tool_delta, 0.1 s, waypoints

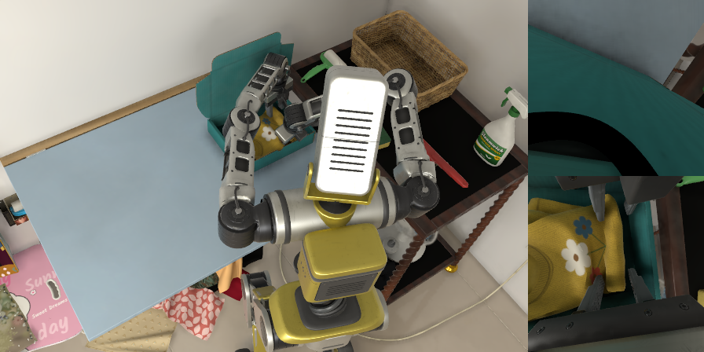R 184 1420 1132, 4 91 41, 75 -30 59, 44. L 133 1421 1235, 8 100 3, 73 -8 68, 40. Base. Camera 1460, 6 82 56, 100 -7 0

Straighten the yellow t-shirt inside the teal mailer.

R501502497501500500496 L499502496502500500497 B500500500
